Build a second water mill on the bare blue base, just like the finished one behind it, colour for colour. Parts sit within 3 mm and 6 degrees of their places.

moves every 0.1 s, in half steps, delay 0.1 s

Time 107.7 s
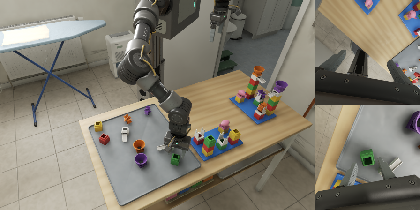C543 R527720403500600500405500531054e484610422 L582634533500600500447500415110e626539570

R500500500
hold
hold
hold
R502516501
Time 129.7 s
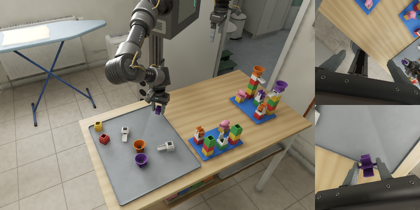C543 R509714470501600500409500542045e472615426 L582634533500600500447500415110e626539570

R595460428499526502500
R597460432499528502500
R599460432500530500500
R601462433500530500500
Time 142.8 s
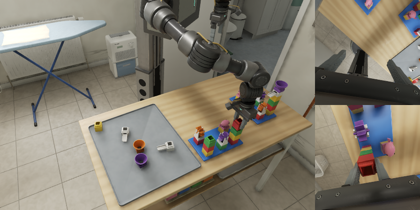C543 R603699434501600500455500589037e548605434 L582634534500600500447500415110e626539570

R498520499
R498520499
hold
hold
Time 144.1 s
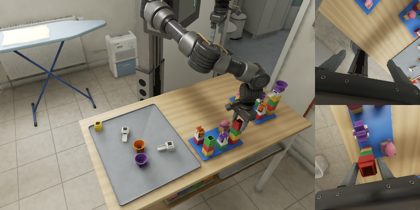C543 R603700434500600500455500589050e549606435 L582634534500600500447500415110e626539570

R488446501500498500500
R474442503500496500500e467450475
R447458508500494500500e451448468
R418478509500490500504
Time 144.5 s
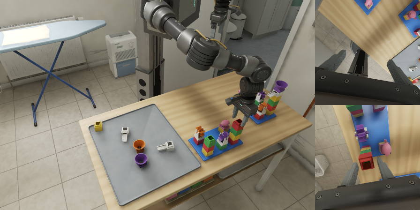C543 R601691434500600500454500589050e545599432 L583635533500600500447500415110e626539570

R391500514502486501500
R376508513502482501500
R369514514502478501500
R368514516500476500500
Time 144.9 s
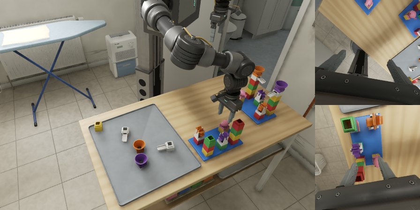C543 R582689436500600500446500584054e528596424 L583634534500600500447500415110e626539570

R370512517500474500500e391498478
R370512517500472500500
R370512517502470501500
R368514516501470503500
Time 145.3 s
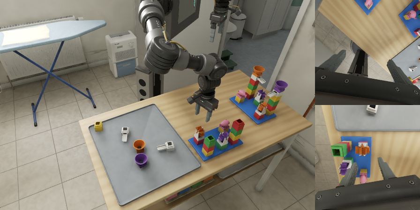C543 R556692439501600499432501573054e506596419 L582634533500600500447500415110e626539570

R370516515502470501500
R372518516500470500500
R370518517500468500500
R371520518500468500500
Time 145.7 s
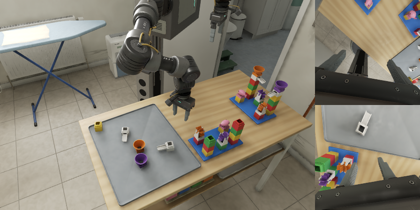C543 R530695442500600500418500558054e481597420 L582634533500600500447500415110e626539570

R372520516500468500500
R370522515499468502500
R370522515499468502500
R372524516500468500500
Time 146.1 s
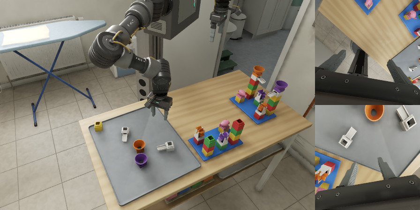C543 R505699445500600500408500538054e457595428 L582634533500600500447500415110e626539570

R372524516500470500500e399464567
R372526516500470500500e412462562
R374528517500470500500e436456554
R375528515500472500500e467454531
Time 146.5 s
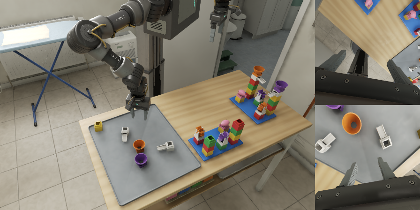C543 R482703448500600500402500521054e437589440 L582634533500600500447500415110e626539570

R373530514500474500500e497460507
R374530512500474500500e517472488
R374532512500476500500e534494472
R379532512498478499500e542518463
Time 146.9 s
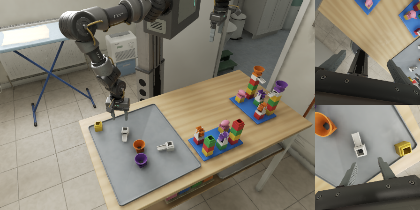C543 R454710452500600500400500500054e434581442 L582634534500600500447500415110e626539570

R385532513498482499500e544544464
R396532512500486500500e536562471
R424530510500490500500
R453526506
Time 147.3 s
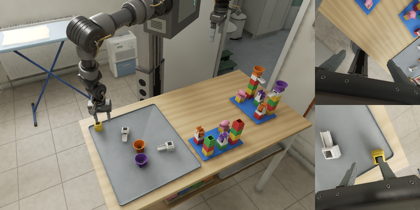C543 R431717454500600500401500487054e442588436 L582634533500600500447500415110e626539569

R478516505498498499500
hold
hold
hold
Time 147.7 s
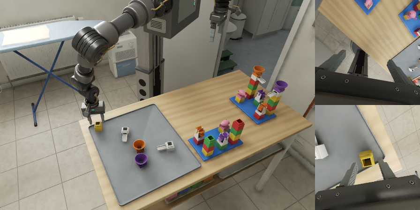C543 R425720455501600500401501485054e445595435 L582634533500600500447500415110e626539569

hold
R501514498500498500500
R503528499
R502536501
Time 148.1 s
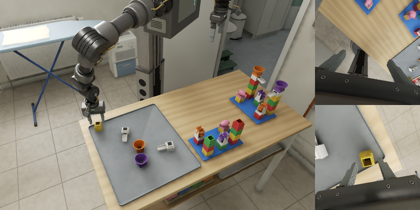C543 R425721455500600500401500485054e445596434 L582634534500600500447500415110e626539569

R502534501e503534504
R500532500
R499526502
R503516499
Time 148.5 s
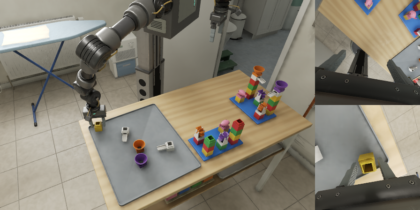C543 R425727455501600500401501484054e446603435 L582634533500600500447500415110e626539569

hold
R500500500
R500500500499500502475
hold
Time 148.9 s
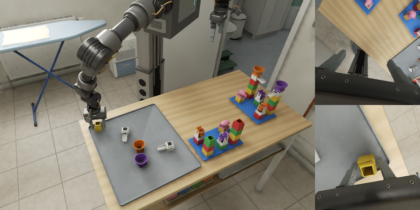C543 R425730455500600500401500484054e446605435 L582634533500600500447500415110e626539569

hold
hold
hold
hold
R504480500
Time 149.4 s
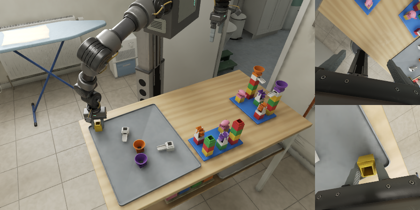C543 R425730455500600500401500484037e446605435 L582634533500600500447500415110e626539569

R510462498500498500490
R530450492
R558450486501498498500
R586450477
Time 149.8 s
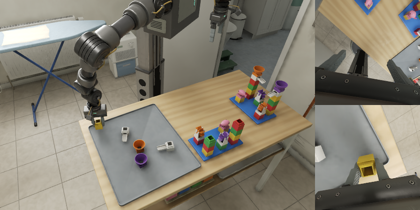C543 R427724454500600499401500483037e445598434 L582634533500600500447500415110e626539569

R605456471502496501500e497430501 Le502500501
R615458469502494501500
R620460467500492500500
R620462467501492498500
